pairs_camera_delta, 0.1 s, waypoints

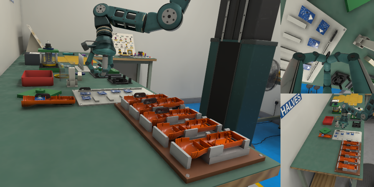R -164 -70 804, -20 92 35, -39 -40 83, 2, tips 0 -11 136, 7 4 134, -7 4 134. Base. Camera 225, 8 -96 -27

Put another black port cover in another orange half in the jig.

position x=+66 y=+21 z=-85 rotation rx=+0.0 ry=-0.1 rz=+0.3 grip=-2 thumb thumb_x=+0 thumb_y=+5 thumb_z=-3 index index_x=-4 index_y=-3 index_z=-4 middle middle_x=+5 middle_y=-2 middle_z=-3 | base forward=+1 left=+0 turn_left=+0.0
